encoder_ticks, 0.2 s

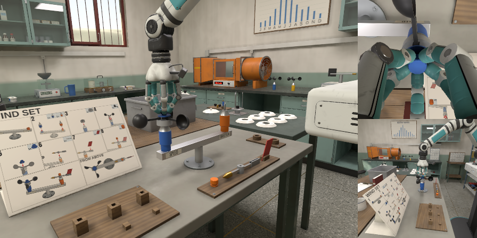R joints -19 36 90 0 53 -21, 619 191 242, 0 0 -100, 77 64 0, 18, tips 0 -18 146, 17 -6 145, 10 14 146, -10 13 145, -16 -5 146. Torso joints 796. Base. Camera -9 616 380, 77 -60 -22, -62 -79 -3
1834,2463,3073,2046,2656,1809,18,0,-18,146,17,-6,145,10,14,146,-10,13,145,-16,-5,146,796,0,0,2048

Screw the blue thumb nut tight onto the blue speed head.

1834,2461,3079,2047,2647,2104,4,0,-4,138,-1,1,134,0,-2,135,0,-2,134,3,-2,135,795,0,0,2048
